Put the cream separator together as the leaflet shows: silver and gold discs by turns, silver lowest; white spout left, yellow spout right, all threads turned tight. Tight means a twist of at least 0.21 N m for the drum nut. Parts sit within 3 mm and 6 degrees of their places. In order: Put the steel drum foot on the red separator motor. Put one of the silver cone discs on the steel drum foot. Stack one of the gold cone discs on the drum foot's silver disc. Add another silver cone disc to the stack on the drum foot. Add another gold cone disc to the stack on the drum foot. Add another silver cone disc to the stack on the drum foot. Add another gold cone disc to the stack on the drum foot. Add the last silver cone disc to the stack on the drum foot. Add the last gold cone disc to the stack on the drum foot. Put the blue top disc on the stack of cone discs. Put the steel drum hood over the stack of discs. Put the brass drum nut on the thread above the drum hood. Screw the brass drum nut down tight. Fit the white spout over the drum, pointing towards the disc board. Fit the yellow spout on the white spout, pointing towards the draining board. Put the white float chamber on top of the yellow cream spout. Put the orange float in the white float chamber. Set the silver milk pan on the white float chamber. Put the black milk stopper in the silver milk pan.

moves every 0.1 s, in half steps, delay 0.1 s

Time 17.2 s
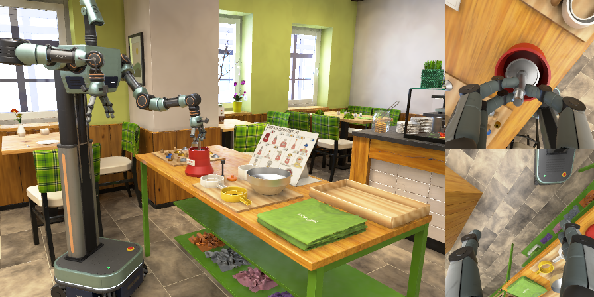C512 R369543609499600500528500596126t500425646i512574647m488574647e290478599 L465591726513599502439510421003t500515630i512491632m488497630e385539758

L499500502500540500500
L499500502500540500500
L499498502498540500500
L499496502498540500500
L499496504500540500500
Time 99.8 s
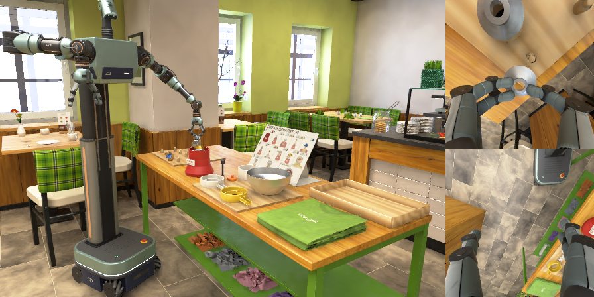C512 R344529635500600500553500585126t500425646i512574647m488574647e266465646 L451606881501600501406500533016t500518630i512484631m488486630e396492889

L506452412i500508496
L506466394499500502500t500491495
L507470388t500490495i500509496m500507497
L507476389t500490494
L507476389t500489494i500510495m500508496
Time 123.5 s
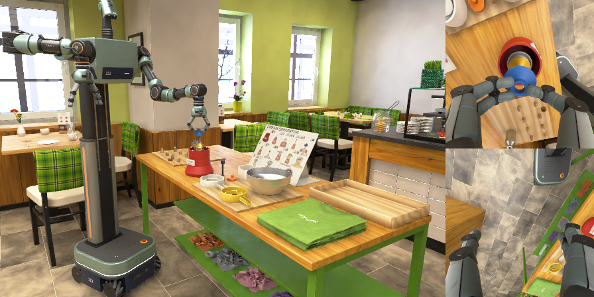C512 R345530634500600500553500585126t500425646i512574647m488574647e266465646 L466577726500600501402500482016t500518629i512484631m488485631e403526776

hold
hold
hold
L500512502501500498500
L499526502501500496500
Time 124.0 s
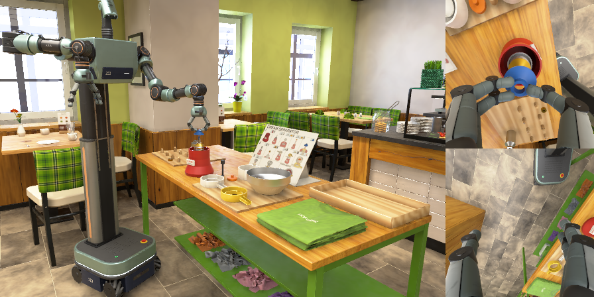C512 R345530634500600500553500585126t500425646i512574647m488574647e266465646 L466578726501600500402501482016t500518629i512484631m488485631e403526776

L497538503501500496500
L497546505
L499546504
L501544504
L500532502
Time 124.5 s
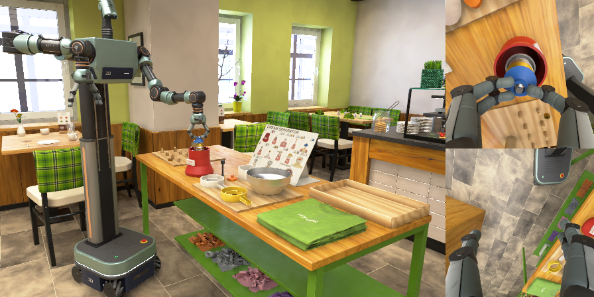C512 R345530634500600500553500585126t500425646i512574647m488574647e266465646 L465590726502600501402503482016t500518629i512484631m488485631e403527777

L499520502
hold
L499502504
Lt500491497i500511494m500508496
L499500504t500491496i500511493m500509495
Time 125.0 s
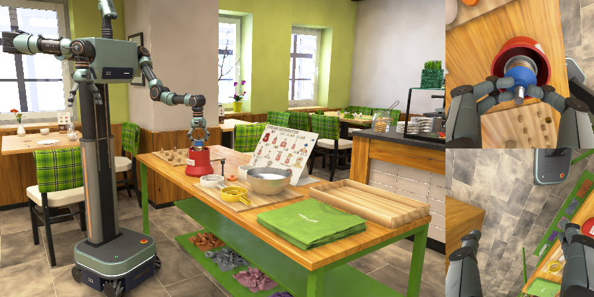C512 R345529634500600500553500585126t500425646i512574647m488574647e266465646 L466593726503600501402503482016t500518629i512484631m488485631e403527777

Lt500489495i500513492m500510494
Lm500511494
Lt500491497i500510495m500508496
Lt500497499i500504498m500503499
L499498504t500501500i500499500m500499500
L499494504t500502500i500498500m500498500
L499490502t500503500i500496500m500496500
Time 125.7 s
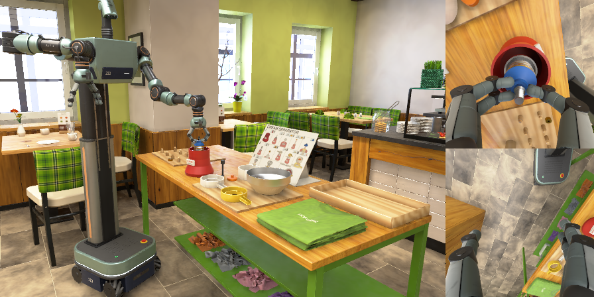C512 R345530634500600500553500585126t500425646i512574647m488574647e266465646 L466592726503600501402503482019t500520630i512483631m488484631e403527777

L499480502t500504500i500495500m500495500
L499468504t500507500i500493500m500492500
L496446511t500504500i500495500
L495430524
L493442559
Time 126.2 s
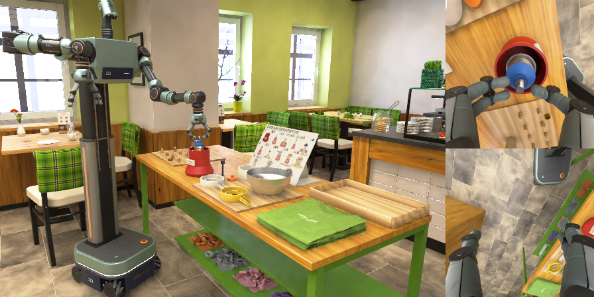C512 R345530634499600500553500585126t500425646i512574647m488574647e266465646 L465584727503600501402503482032t500526629i512476631m488476631e401528777

L489472595
L487498612500500502500
L488510614
L486518614500500502500
L485524610
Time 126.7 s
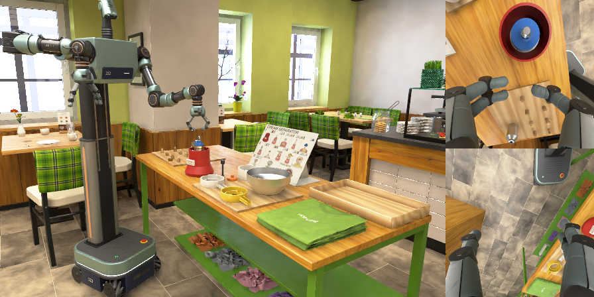C512 R345529634500600500553500585126t500425646i512574647m488574647e266465646 L463580752503600501402503482033t500526629i512475631m488475631e395540796

L487526610
L487526612500500502500
L487524610
L488526614
L487526612
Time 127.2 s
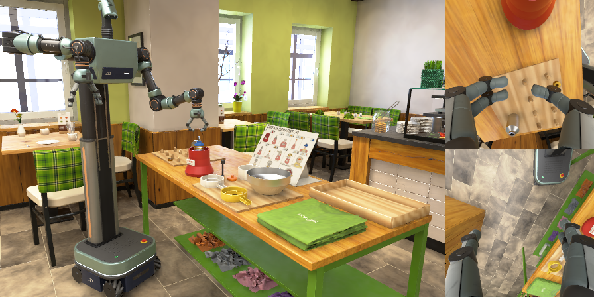C512 R345530634500600500553500585126t500425646i512574647m488574647e266465646 L459587783502600501402502482033t500526629i512475631m488475631e392545825

L487526610
L486526608
L487526610
L487524610499500502500
L487524610
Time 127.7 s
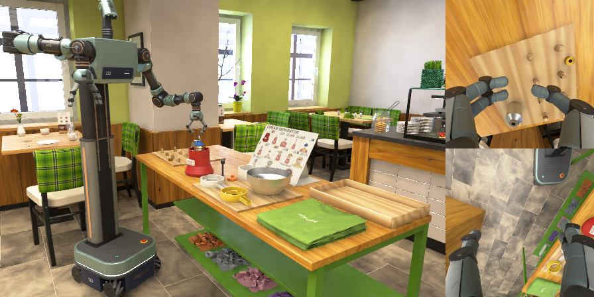C512 R345529634500600500553500585126t500425646i512574647m488574647e266465646 L456594808502600501402502482033t500526629i512475631m488475631e390535858

L487526612
L487526610
L487526610
L486524608
L484526608
